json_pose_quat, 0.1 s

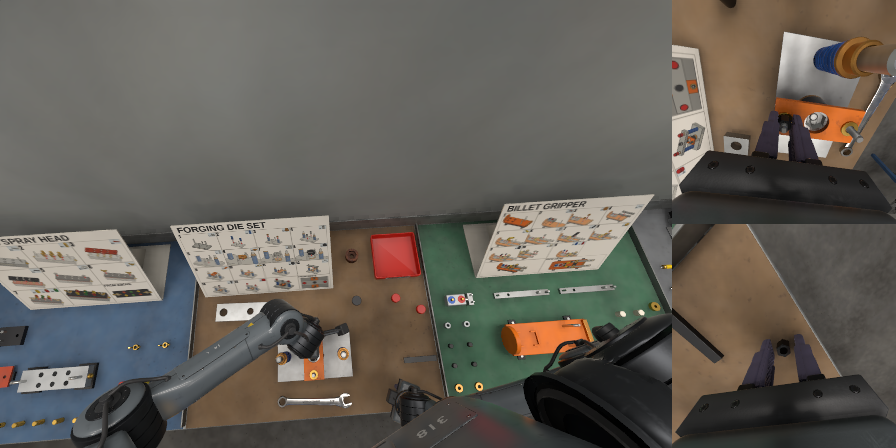R -10 -112 15, 0 0 -100, -67 74 0, 30. L 246 31 90, 0 0 -100, -89 45 0, 18. Base. Head -29 69. Camera 209 -27 995, 32 -17 -93, -48 -88 0
{"right": {"position": [-0.010, -0.112, 0.015], "rotation": [0.000, -0.357, 0.934, -0.001], "gripper": 0.030}, "left": {"position": [0.246, 0.031, 0.090], "rotation": [0.000, 0.526, -0.851, 0.000], "gripper": 0.018}, "base": [0.000, 0.000, 0.000], "head": [-0.500, 1.198]}

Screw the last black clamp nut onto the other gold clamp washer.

{"right": {"gripper": 0.000}, "left": {"gripper": 0.033}}
